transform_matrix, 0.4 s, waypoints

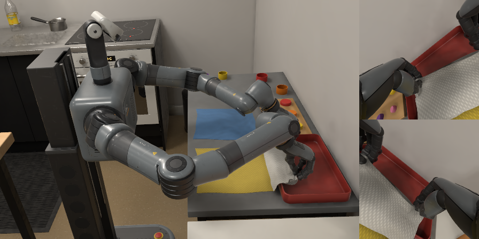R 684 -194 69, -1 -1 -100, 100 -3 -1, 0, tips 15 40 122, 23 47 124, 6 50 126, -13 47 121. L 689 -14 72, -1 0 -100, -100 1 1, 0, tips 19 -52 118, 25 -65 126, 6 -63 123, -13 -57 121. Base. Camera 353 -1098 829, -4 86 -51, 100 1 -7
right matrix: 0.026 1.000 -0.010 0.684 1.000 -0.026 -0.007 -0.194 -0.007 -0.010 -1.000 0.069; gripper: 0.000; thumb: 0.015 0.040 0.122; index: 0.023 0.047 0.124; middle: 0.006 0.050 0.126; ring: -0.013 0.047 0.121
left matrix: -0.012 -1.000 -0.008 0.689 -1.000 0.012 0.000 -0.014 0.000 0.008 -1.000 0.072; gripper: 0.000; thumb: 0.019 -0.052 0.118; index: 0.025 -0.065 0.126; middle: 0.006 -0.063 0.123; ring: -0.013 -0.057 0.121
base: 0.000 0.000 0.000

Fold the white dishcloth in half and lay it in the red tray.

right matrix: 0.020 1.000 -0.014 0.711 1.000 -0.020 0.001 -0.196 0.001 -0.014 -1.000 0.047; thumb: 0.022 0.072 0.104; index: 0.022 0.026 0.113; middle: 0.006 0.036 0.118; ring: -0.013 0.048 0.120
left matrix: -0.004 -1.000 -0.005 0.717 -1.000 0.004 0.002 -0.014 -0.002 0.005 -1.000 0.049; thumb: 0.022 -0.073 0.106; index: 0.023 -0.038 0.115; middle: 0.006 -0.056 0.120; ring: -0.014 -0.058 0.121
